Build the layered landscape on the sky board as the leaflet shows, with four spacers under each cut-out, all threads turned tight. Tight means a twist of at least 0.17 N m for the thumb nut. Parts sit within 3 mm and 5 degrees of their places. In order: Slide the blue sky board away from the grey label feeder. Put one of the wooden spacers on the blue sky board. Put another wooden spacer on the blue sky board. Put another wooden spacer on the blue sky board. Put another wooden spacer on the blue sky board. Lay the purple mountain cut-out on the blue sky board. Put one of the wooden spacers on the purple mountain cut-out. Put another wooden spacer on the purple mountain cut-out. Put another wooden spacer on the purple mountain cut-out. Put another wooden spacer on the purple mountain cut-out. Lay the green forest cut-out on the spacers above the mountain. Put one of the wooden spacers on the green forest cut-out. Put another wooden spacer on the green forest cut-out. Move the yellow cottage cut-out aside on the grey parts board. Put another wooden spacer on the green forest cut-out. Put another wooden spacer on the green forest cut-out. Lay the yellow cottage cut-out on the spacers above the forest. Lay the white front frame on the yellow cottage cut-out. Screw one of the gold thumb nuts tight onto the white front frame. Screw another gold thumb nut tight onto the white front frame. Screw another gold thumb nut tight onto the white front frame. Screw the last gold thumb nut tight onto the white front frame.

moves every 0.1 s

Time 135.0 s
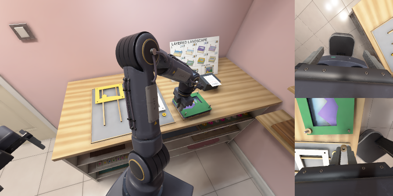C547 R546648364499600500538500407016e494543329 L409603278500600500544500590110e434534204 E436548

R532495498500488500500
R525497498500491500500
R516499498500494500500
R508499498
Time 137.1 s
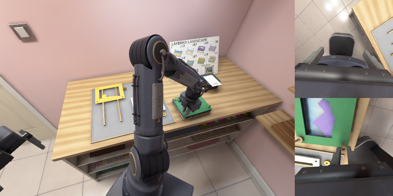C547 R556656362500600500552500414016e501547337 L409602278500600500544500590110e434534204 E436548

R500514499
R500513499
R500509499500500500512
R500504499
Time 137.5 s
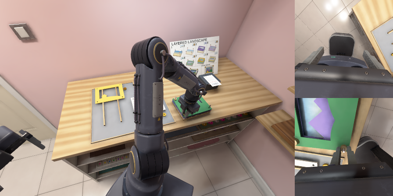C547 R556661362500600500552500414016e502550340 L409602278500600500544500590110e434534204 E436548

hold
hold
hold
hold
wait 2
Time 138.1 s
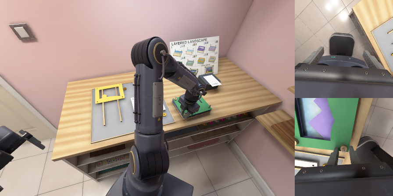C547 R556662362500600500552500414028e502551341 L409602278500600500544500590110e434534204 E436548

R501493499
R501485499
R500474499
R500467499e495484479
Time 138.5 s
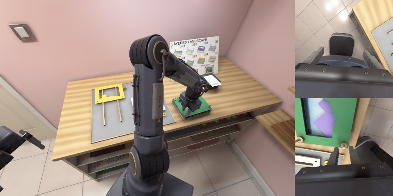C547 R556654362500600500552500414028e501547336 L409602278500600500544500590110e434534204 E436548

R500471498
R500481498
R501490499
hold
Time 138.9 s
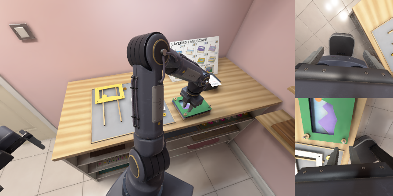C547 R556647362500600500552500414028e501543330 L409603278500600500544500590110e434534204 E436548

hold
hold
B504500500
B516500500
B529500500
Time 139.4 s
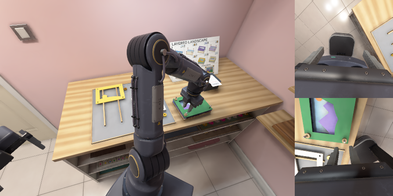C547 R556647363499600500552501414028e499543331 L409602278500600500544500590110e433534205 E435548

B532500500
B524500500
hold
hold
